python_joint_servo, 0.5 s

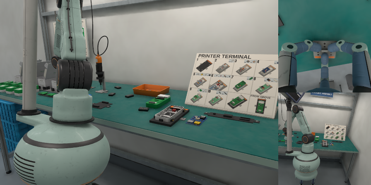R joints -60 22 126 -32 28 -137, 190 330 806, 10 -3 -99, -70 -71 -5, 16, tips 0 -17 133, 14 8 133, -14 8 132. Torso joints 191. Base. Camera -577 -651 1172, 81 54 -25, 55 -84 -4
arm.servo_j([-1.043, 0.387, 2.204, -0.566, 0.495, -2.389])
arm.gripper.move(0.016)
arm.move_thumb(0.000, -0.017, 0.133)
arm.move_index(0.014, 0.008, 0.133)
arm.move_middle(-0.014, 0.008, 0.132)
torso.move(0.191)
base.move(0.000, 0.000, 0.000)

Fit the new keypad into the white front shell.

arm.servo_j([-1.042, 0.392, 2.204, -0.571, 0.491, -2.384])
arm.gripper.move(0.008)
arm.move_thumb(0.000, -0.013, 0.133)
arm.move_index(0.011, 0.006, 0.133)
arm.move_middle(-0.010, 0.006, 0.133)
